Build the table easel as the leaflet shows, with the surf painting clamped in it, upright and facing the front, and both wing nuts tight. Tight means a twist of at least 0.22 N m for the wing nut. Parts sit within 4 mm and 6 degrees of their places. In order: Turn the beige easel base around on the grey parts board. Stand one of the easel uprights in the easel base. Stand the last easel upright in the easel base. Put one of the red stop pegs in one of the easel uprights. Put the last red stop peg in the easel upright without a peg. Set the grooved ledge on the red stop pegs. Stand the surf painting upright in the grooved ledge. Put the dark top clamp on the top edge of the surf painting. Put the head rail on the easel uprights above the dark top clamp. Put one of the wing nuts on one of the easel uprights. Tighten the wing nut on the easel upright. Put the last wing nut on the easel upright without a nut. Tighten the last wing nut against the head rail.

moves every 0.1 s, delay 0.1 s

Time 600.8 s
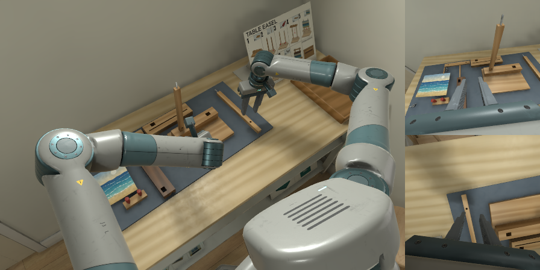C556 R546745443496600502407497464042e624664398 L473713382458570557580499560035e429630319

R500531520500478496500
R501525509
R501517502501496499500 L500499497
R500508500
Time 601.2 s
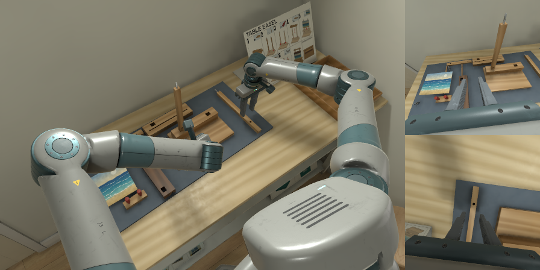C556 R546756450500600500419500441042e614669401 L472712380457570557580500560035e428629318

hold
R499500499
hold
hold
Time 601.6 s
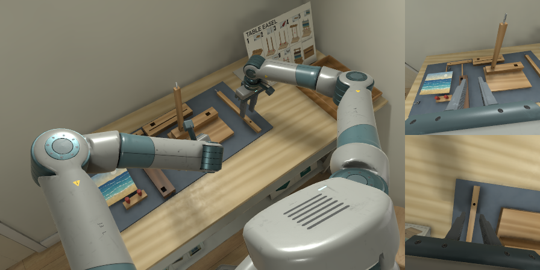C556 R546758450500600500419500441042e614670401 L472712380457570557580500560035e428629318

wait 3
R500504498
R500510498
R500516498
R500517498
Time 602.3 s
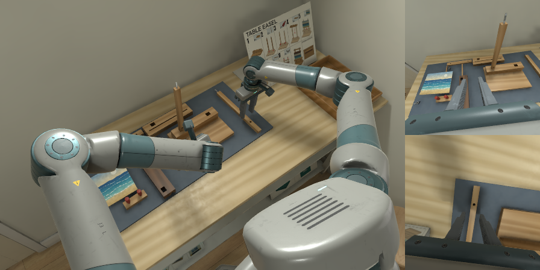C556 R546759450500600500419500441042e613671401 L472712380457570557580500560035e428629318

R499516498
R499514499
R500510499
R500506499
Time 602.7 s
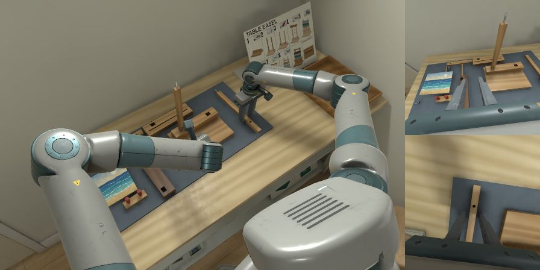C556 R546766450500600500419500441042e612674401 L472712380457570557580500560035e428629318

R500502499
hold
hold
R500498499500500500460
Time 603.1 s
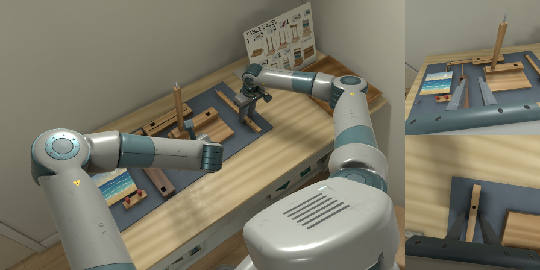C556 R546768450500600500419500441042e612675401 L472712380457570557580500560035e428629318

R500498499500500500460
R500498499500500500462
hold
hold
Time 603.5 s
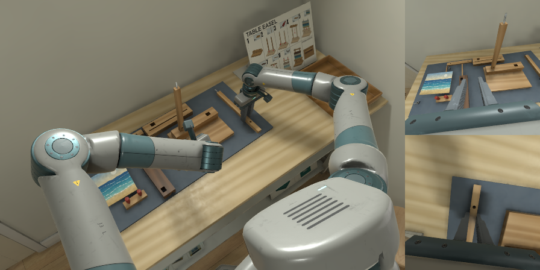C556 R546768450500600500419500441019e612675401 L472712380457570557580500560035e428629318

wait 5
R500494499
R500489499
R499479499501500500500
R498472498502500501500
R492467498507500506500
